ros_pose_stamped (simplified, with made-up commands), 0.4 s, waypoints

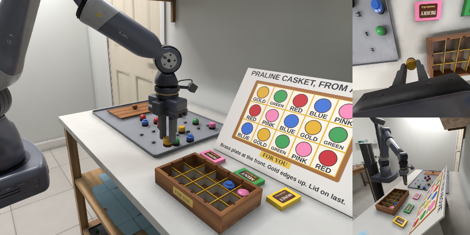R 451 -255 92, 0 0 -100, 8 -100 0, 27. Base. Camera 9 -754 393, 65 68 -34, 72 -69 1
pose: {position: {x: 0.4509, y: -0.2547, z: 0.0923}, orientation: {x: 0.999, y: 0.038, z: 0.001, w: 0.001}}
gripper: {position: 0.0269}
base: {forward: 0.0000, left: 0.0000, turn_left: 0.000}

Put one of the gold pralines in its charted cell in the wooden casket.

pose: {position: {x: 0.3932, y: -0.3630, z: 0.1000}, orientation: {x: 1.000, y: 0.008, z: 0.000, w: 0.005}}
gripper: {position: 0.0242}
base: {forward: 0.0001, left: 0.0002, turn_left: 0.000}
